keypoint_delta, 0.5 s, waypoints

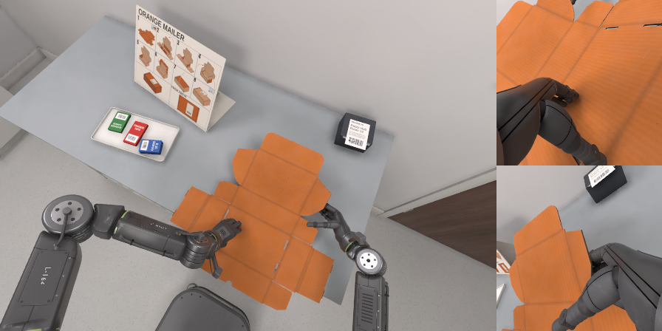R 225 752 157, -90 26 36, 44 41 80, 81, tips 13 -11 103, 17 91 103, 3 90 106, -11 90 102, -24 88 86. L -47 835 88, -5 100 -5, -74 -7 -67, 81, tips 13 10 103, 18 -89 104, 3 -90 104, -11 -90 102, -24 -88 86. Base. Camera 851, 2 92 39, 100 -2 0

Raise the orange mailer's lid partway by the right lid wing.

R443456413516568498520506514t500500500i502495502m500500500r500500500l500500500 L501507501496498496496503495t500501500i500500500m502501503l500500500 B500500500
